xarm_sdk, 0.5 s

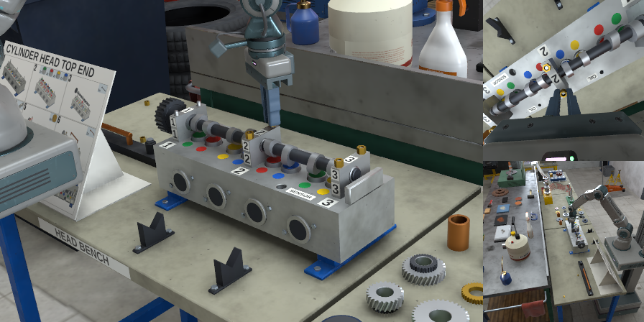R 436 -360 190, 0 0 -100, 43 90 0, 12. Base. Camera -470 -1262 712, 61 67 -43, 71 -70 -9
arm.set_servo_cartesian([436.0, -360.3, 190.5, -179.9, 0.1, 154.6])
arm.set_gripper_position(94)
base.move(0.0, 0.0, 0.0)

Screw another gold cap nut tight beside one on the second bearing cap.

arm.set_servo_cartesian([436.0, -360.4, 190.8, -179.9, 0.0, 89.8])
arm.set_gripper_position(62)
